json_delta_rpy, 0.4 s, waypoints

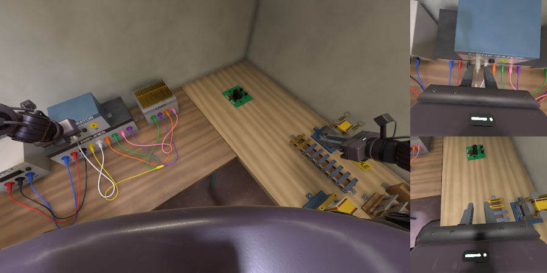R 388 -454 987, 65 30 -70, 43 -90 0, 24. L 469 479 965, 43 25 -87, 50 -87 0, 24. Base. Camera 123 -4 1476, 53 -3 -85, -6 -100 0

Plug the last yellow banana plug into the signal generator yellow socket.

{"right": {"position": {"x": -0.6, "y": -0.3, "z": 0.0}}, "left": {"position": {"x": -26.4, "y": -44.2, "z": 11.2}, "rotation": {"roll": -1.1, "pitch": 1.8, "yaw": -12.2}, "grip": 0.15}, "base": {"forward": 0.1, "left": 0.0, "turn_left": 0.0}}
